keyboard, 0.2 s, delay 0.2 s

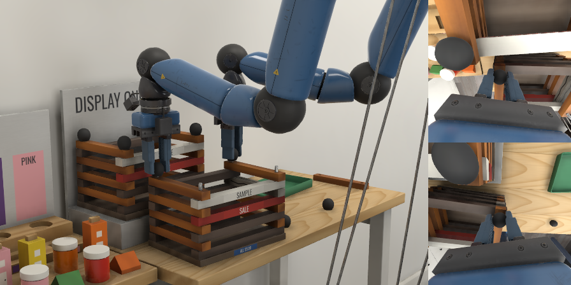R 41 342 1597, -1 100 0, 49 1 87, 29. L -127 341 1446, 1 100 0, 84 0 55, 28. Base. Camera 1323, 0 19 98, 100 1 0

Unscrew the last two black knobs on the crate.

R> e16 z11 L> e16 z15
